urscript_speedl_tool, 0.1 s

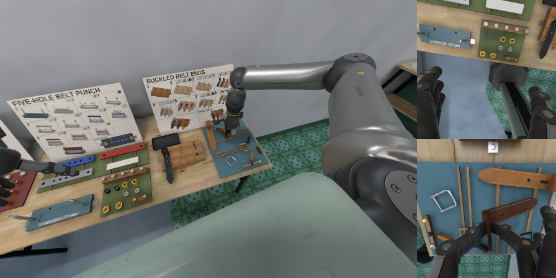R 107 581 459, -1 100 3, -38 -3 92, 0, tips 0 -6 144, 23 85 142, 0 9 146, -23 81 144. L -443 361 120, 0 100 0, 93 0 37, 126, tips 0 76 145, 23 -74 147, 0 -74 147, -23 -74 147. Base. Head -22 54. Camera 708, 0 81 59, 100 0 0

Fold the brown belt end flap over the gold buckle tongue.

speedl(in_tool([0.070, 0.015, -0.131, -0.02, 0.04, -0.75]), a=5) # right
rq_move(255) # right
set_thumb([0.000, 0.000, 0.000]) # right
set_index([0.000, 0.000, 0.000]) # right
set_middle([0.000, 0.000, 0.000]) # right
set_ring([0.000, 0.000, 0.000]) # right
speedl(in_tool([0.000, 0.000, 0.000, 0.00, 0.00, 0.00]), a=5) # left
rq_move(0) # left
set_thumb([0.000, 0.000, 0.000]) # left
set_index([0.000, 0.000, 0.000]) # left
set_middle([0.000, 0.000, 0.000]) # left
set_ring([0.000, 0.000, 0.000]) # left
set_base([0.000, 0.000, 0.00])
set_head([0.00, 0.00])
